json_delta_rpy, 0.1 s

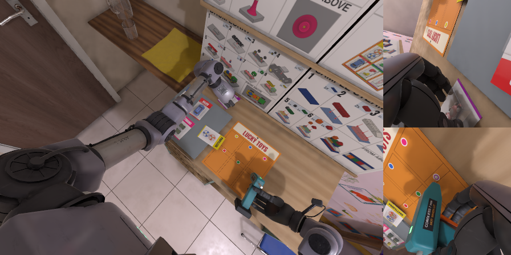R 360 -137 97, -11 99 -2, 12 0 -99, 44, tips 14 19 124, 23 77 125, 5 78 125, -13 71 122, -33 71 109. L 645 188 20, 47 -12 -87, 26 97 0, 37, tips 15 -19 124, 23 -72 125, 5 -70 126, -12 -43 55, -28 -40 51. Base. Camera 202 37 744, 27 24 -93, 66 -75 0

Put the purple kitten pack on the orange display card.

{"right": {"grip": 0.30}, "left": {"grip": 0.23}}
